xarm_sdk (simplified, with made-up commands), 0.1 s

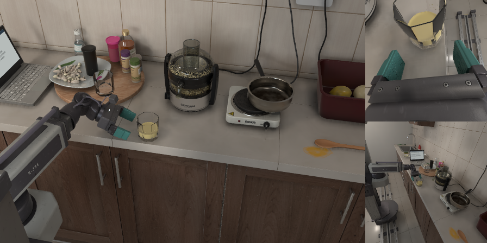R 478 -239 944, 9 -88 -47, -99 -10 0, 94. Base. Camera -596 -655 1892, 76 15 -63, 20 -98 0
arm.set_servo_cartesian([477.9, -238.5, 943.8, 179.9, -62.2, -84.0])
arm.set_gripper_position(848)
base.move(0.0, 0.0, 0.0)

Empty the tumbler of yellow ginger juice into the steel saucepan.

arm.set_servo_cartesian([478.2, -239.9, 944.0, 179.8, -62.1, -84.0])
